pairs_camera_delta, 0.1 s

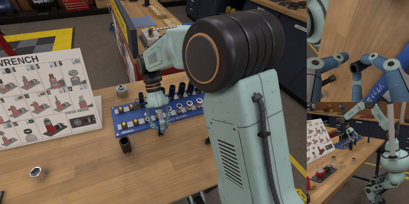R 31 100 587, 19 96 21, -13 -19 97, 26, tips 0 -27 147, 15 6 145, -18 8 147. Base. Camera 565, 0 -66 -75

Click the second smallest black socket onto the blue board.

position x=+0 y=+0 z=+0 grip=+11 thumb thumb_x=+0 thumb_y=-7 thumb_z=+0 index index_x=+8 index_y=+5 index_z=+0 middle middle_x=-8 middle_y=+5 middle_z=-1 | base forward=+0 left=+0 turn_left=+0.0
